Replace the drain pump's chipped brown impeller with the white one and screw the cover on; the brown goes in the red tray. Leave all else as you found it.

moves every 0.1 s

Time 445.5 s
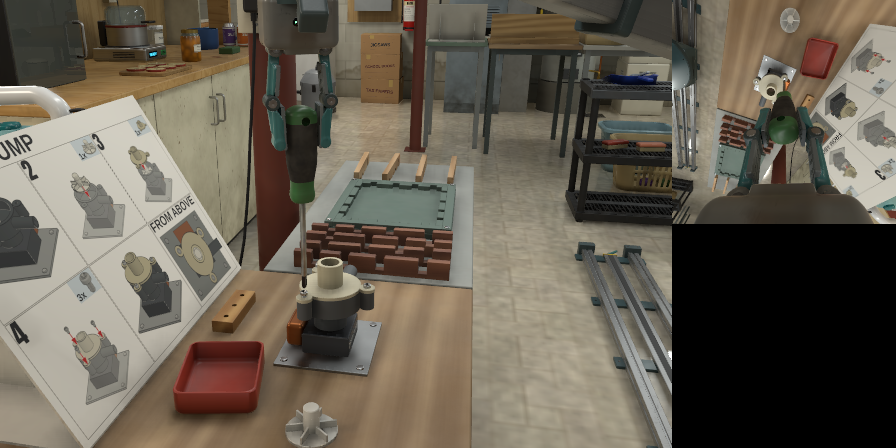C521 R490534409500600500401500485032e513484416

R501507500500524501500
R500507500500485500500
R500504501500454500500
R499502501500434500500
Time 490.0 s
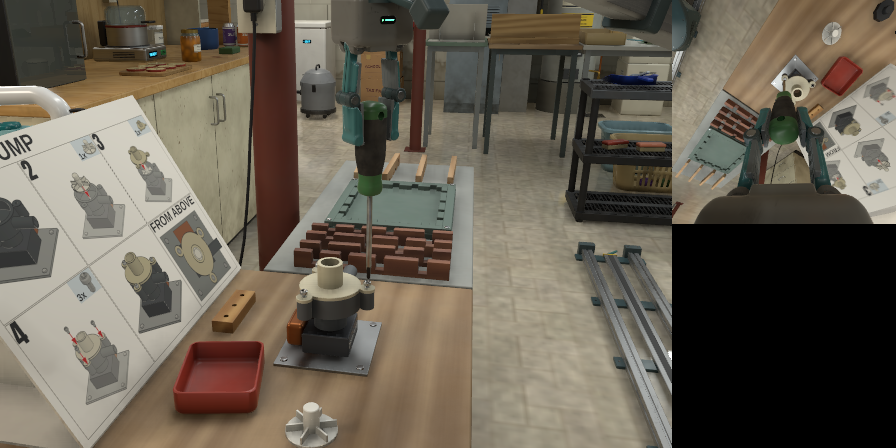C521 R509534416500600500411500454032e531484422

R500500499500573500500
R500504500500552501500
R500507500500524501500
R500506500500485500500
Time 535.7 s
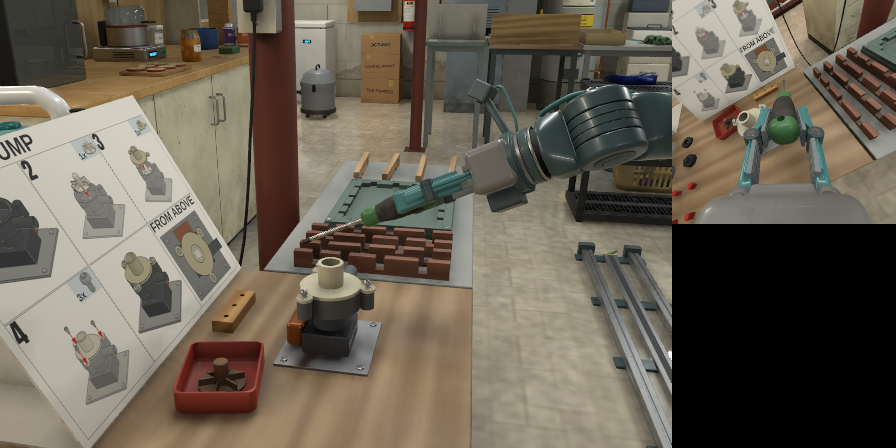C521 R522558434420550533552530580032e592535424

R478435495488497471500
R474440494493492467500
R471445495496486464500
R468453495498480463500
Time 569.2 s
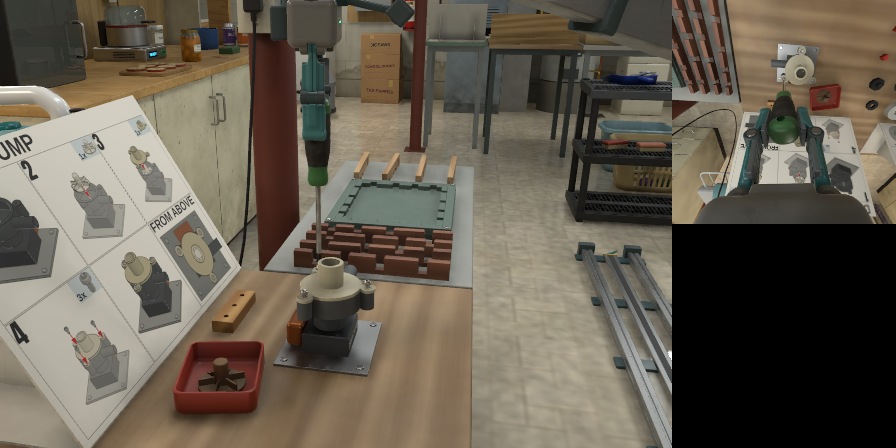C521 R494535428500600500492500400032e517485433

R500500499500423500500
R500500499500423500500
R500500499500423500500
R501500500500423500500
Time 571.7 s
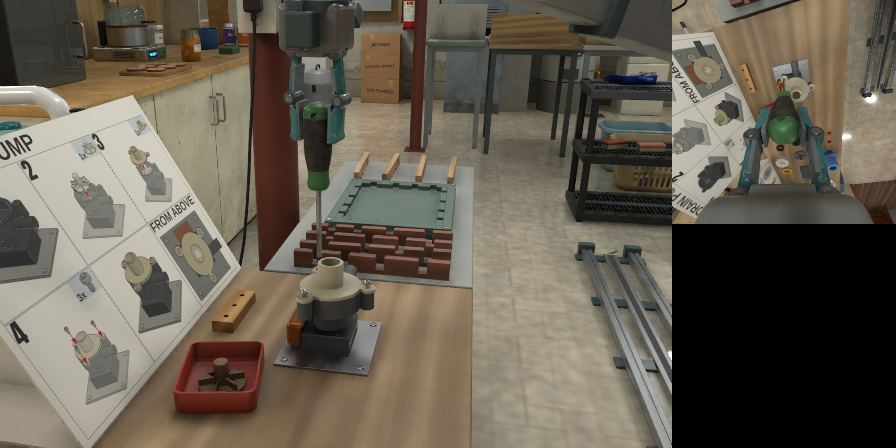C521 R494537428499600500590500456032e517486433

R500503500500554499500
R500503500500553499500
R500503500500553499500
R500503500500553499500
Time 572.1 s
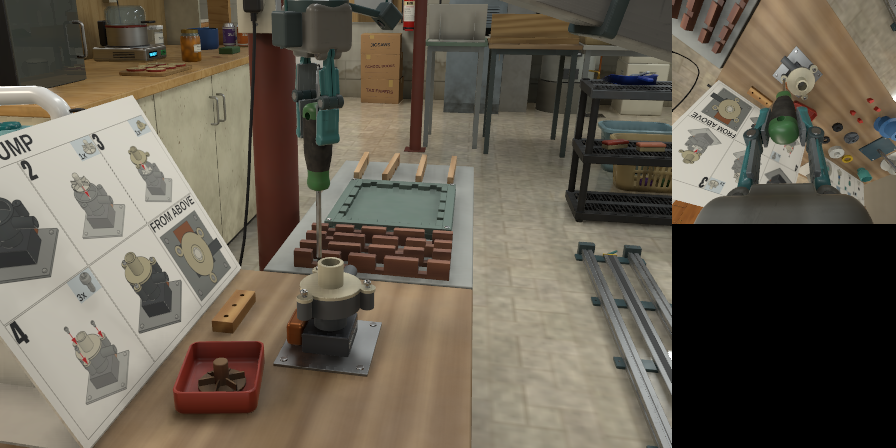C521 R494537428500600500548500412032e517486433

R500503500500553499500
R500503500500553500500
R499503500500553500500
R500503500500554500500
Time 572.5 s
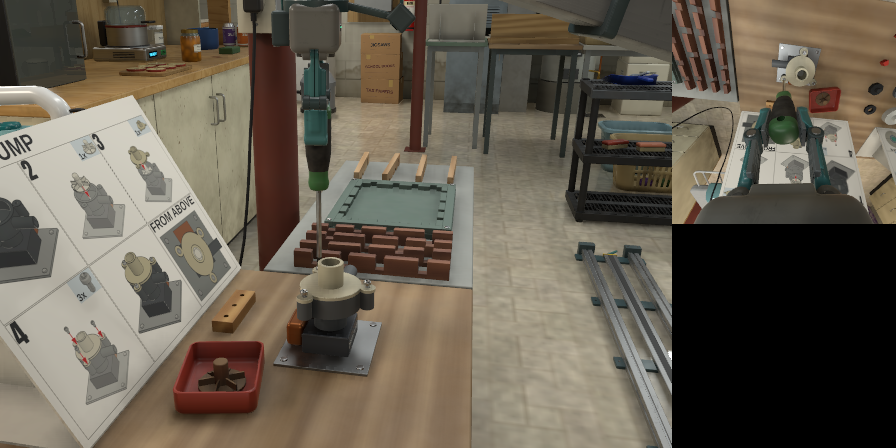C521 R494537428500600500489500401032e517486433

R499503500500554500500
R499503500500554500500
R500503500500552500500
R500503500499543500500
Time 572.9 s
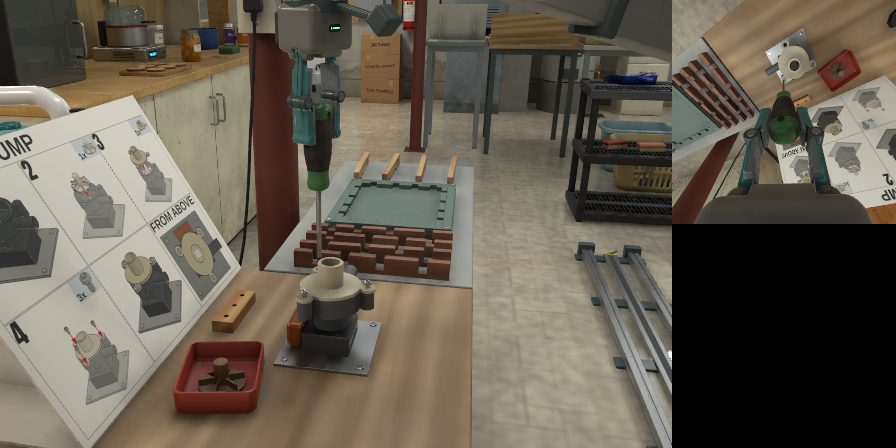C521 R494537428500600500435500424032e517486433

R500503500499532500500
R500503500499524500500
R499503500500521500500
R499500500500494500500
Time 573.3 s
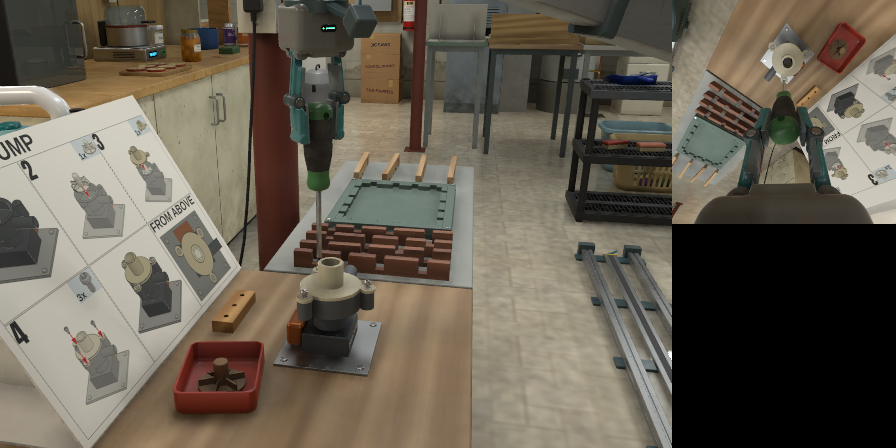C521 R494537428500600500414500448032e517486433

hold
hold
hold
hold
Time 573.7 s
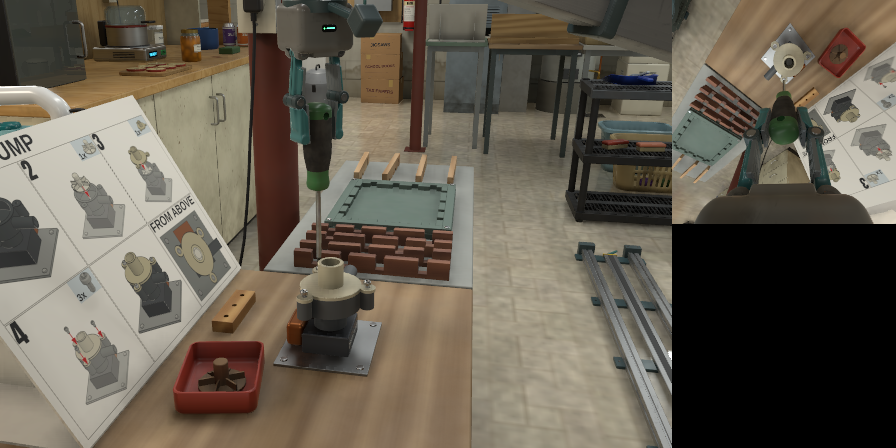C521 R494537428500600500420500440032e517486433

R501495500
R501490500500496501500
R500489499500477501500
R499493498500455500500
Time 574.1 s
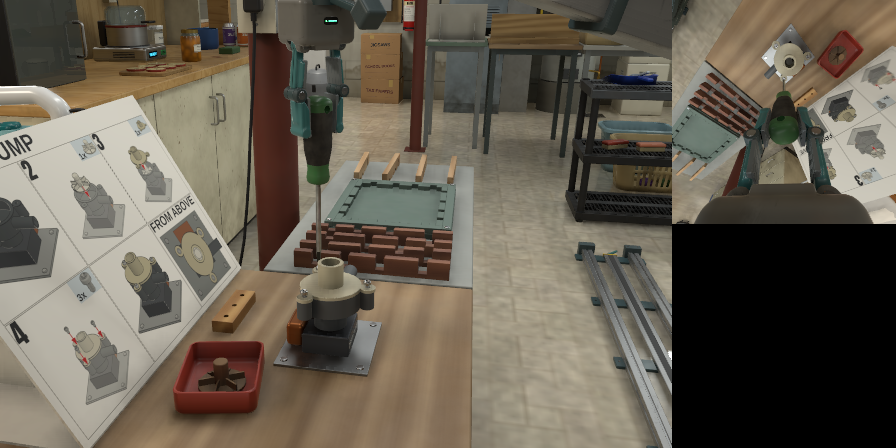C521 R494534428499600500425500434032e518484433

R497497495500439500500
R496498493500432500500
R495498491500430500500
R494498489501429500500
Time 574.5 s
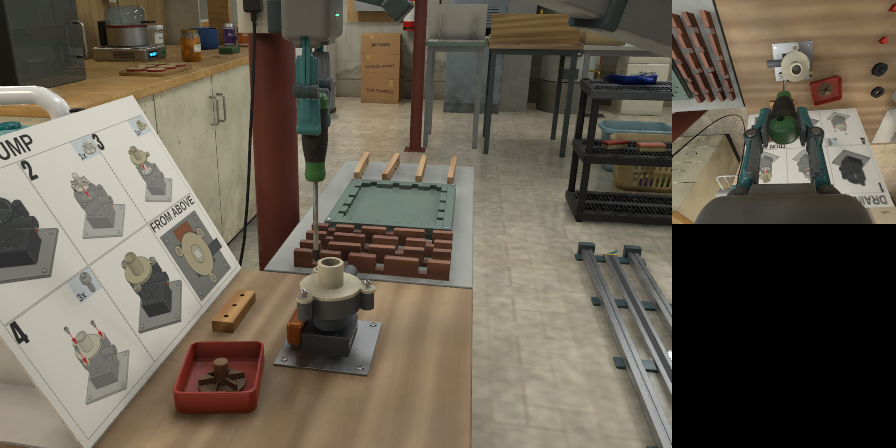C521 R493533426499600500489500401032e516483432

R494498488501428500500
R494497487501428500500
R495498486500428500500
R495498484500428500500
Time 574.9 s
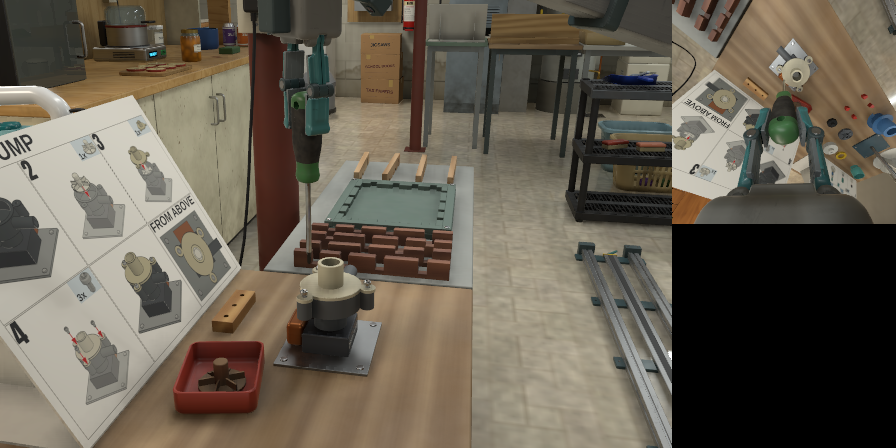C521 R491533422500600500566500425032e514483427

R496500483500428500500
R497500483500428500500
R499501484500427500500
R500502485500427500500
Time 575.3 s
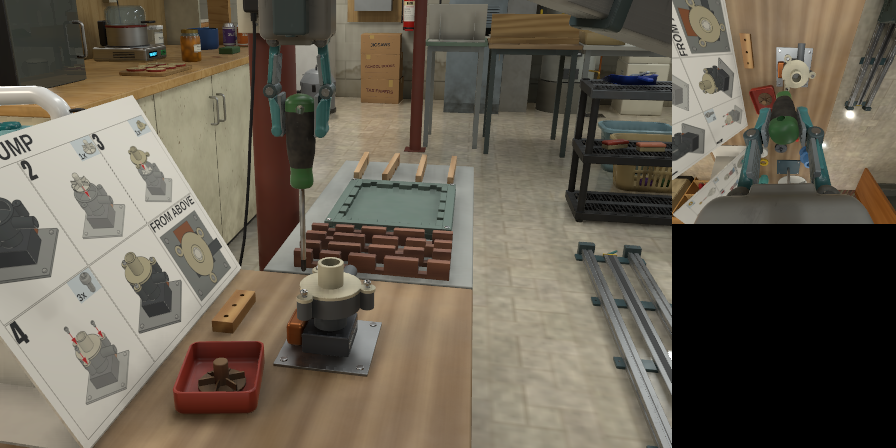C521 R490533416500600500600500499032e513483422

R501502486500428500500
R502502486500428501500
R502502488500428501500
R502502490500428500500
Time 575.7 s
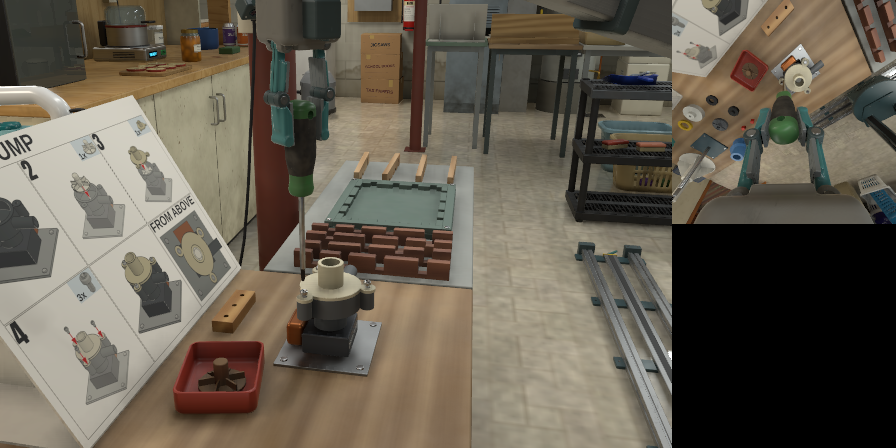C521 R490533412499600500567501574032e514483418

R501502493501429500500
R500502496501433500500
R500505498500452500500
R500508499500478500500
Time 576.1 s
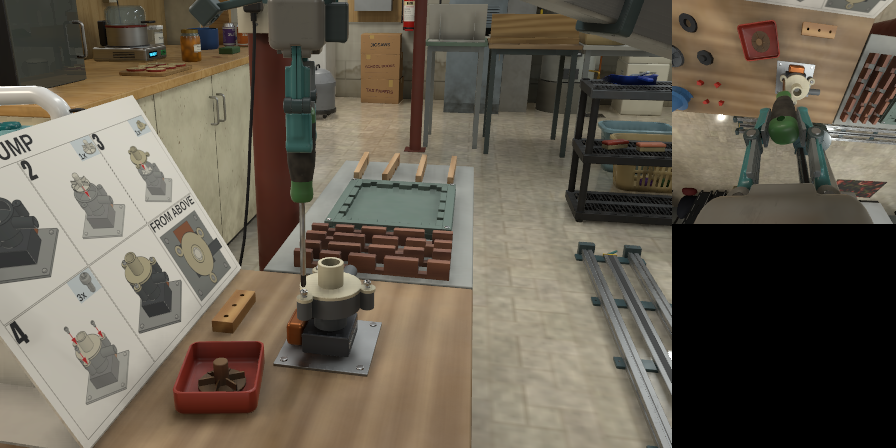C521 R491534410500600500498500600032e514484416

R500508500500514500500
R500505500500544500500
R500503500500563500500
R500503500500571500500
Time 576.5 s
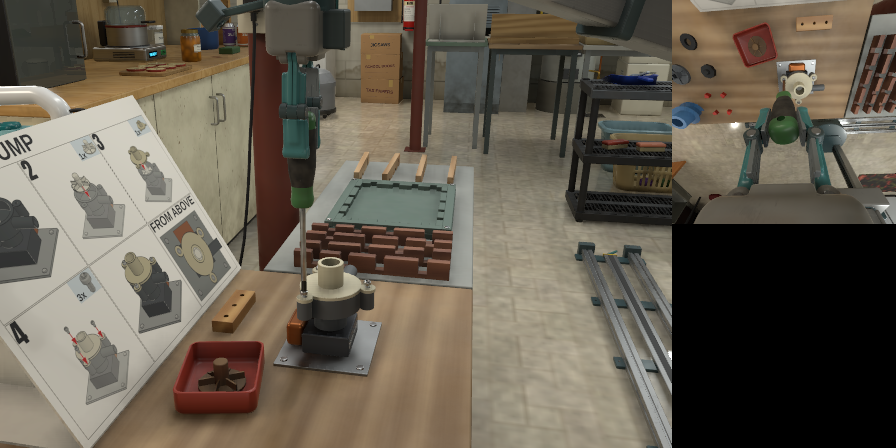C521 R491536410499600500530501595032e514485417

R500503499500573500500
R500503499500573500500
R499503500500573499500
R499503500499574499500
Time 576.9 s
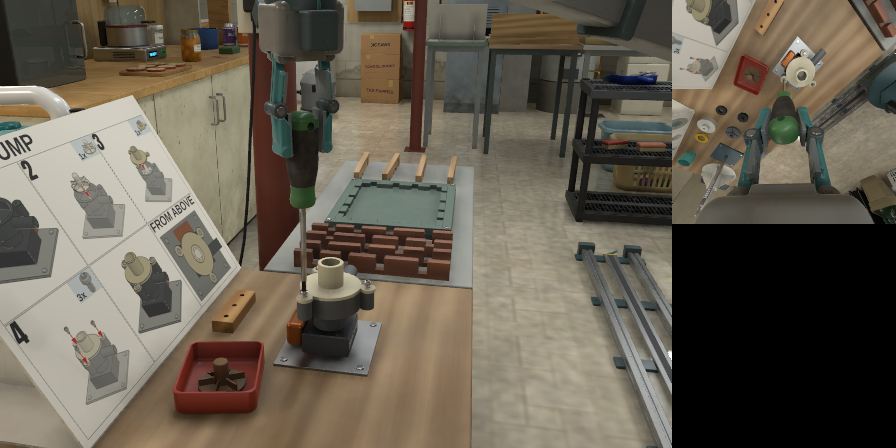C521 R491536409499600500591501542032e514485416

R499503500499574499500
R499503500500574500500
R499503500500573500500
R499503500500573500500
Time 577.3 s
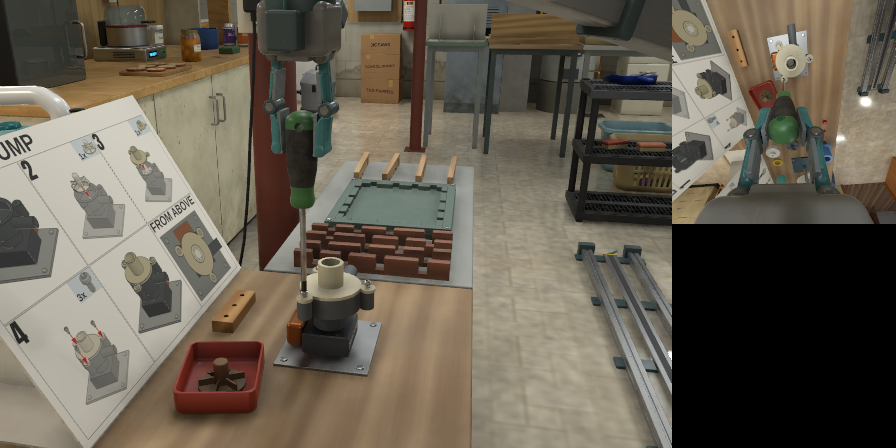C521 R491536409499600500592501460032e514485416

R499503500499574500500
R499503500499574500500
R499503500500574500500
R499503500500574500500
